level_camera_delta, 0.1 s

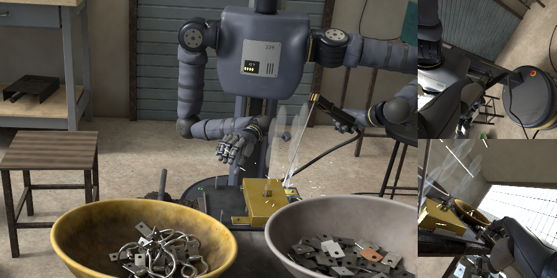R 111 640 1227, -35 65 -67, -39 -75 -53, 55, tips 15 12 124, 21 82 125, 4 82 125, -12 82 121, -28 85 109. L 446 597 1361, -49 86 12, 18 23 -96, 0, tips 63 -97 79, 22 -42 62, 5 -44 80, -11 -34 70, -29 -46 76. Base. Camera 1296, 3 42 91, 100 -6 0

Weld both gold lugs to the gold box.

R500500500t500500500i500500500m500500500r500500500l500500500 L499499500500501500500t502502501i500499498m500500495r500499497l500500499 B500500500
